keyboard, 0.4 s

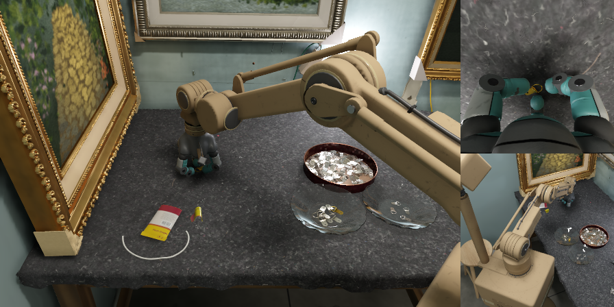R -79 618 827, 0 100 0, -95 0 32, 28, tips 0 -24 109, 22 12 110, -21 12 109. Camera 626, 1 57 82, 100 -2 0

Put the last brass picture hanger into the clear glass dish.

> x15 thumb 0 9 0 index -7 -3 2 middle 8 -4 2
